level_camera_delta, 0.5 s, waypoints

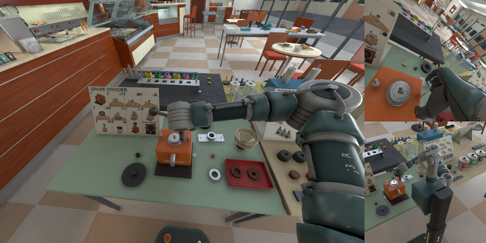R 16 434 348, 0 100 -1, 36 1 93, 47, tips 15 4 123, 16 90 124, 6 43 74, -10 40 66, -21 39 60. Base. Head 6 46. Camera 636, 0 72 69, 100 0 0

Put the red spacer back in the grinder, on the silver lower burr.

R579561495500482500482t500513486i500486485m500500499r500500499l500500499 B500500500
